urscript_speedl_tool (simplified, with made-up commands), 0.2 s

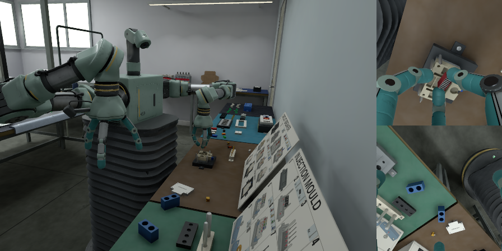R -201 245 614, 0 100 0, -6 0 100, 142, tips 0 -82 147, 71 41 147, -71 41 147. L 82 401 1128, 0 100 1, 77 0 63, 21, tips 0 20 147, 15 -9 146, -16 -10 147. Base. Camera 485, 1 26 96, 100 -4 0

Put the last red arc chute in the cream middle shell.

right: speedl(in_tool([0.000, 0.000, 0.000, 0.00, 0.00, 0.00]), a=5)
right: rq_move(0)
right: set_thumb([0.000, 0.000, 0.000])
right: set_index([0.000, 0.000, 0.000])
right: set_middle([0.000, 0.000, 0.000])
left: speedl(in_tool([-0.028, -0.045, 0.051, -0.01, -0.02, -0.13]), a=5)
left: rq_move(223)
left: set_thumb([0.000, 0.000, 0.000])
left: set_index([0.000, 0.000, 0.000])
left: set_middle([0.000, 0.000, 0.000])
set_base([0.000, 0.000, 0.00])
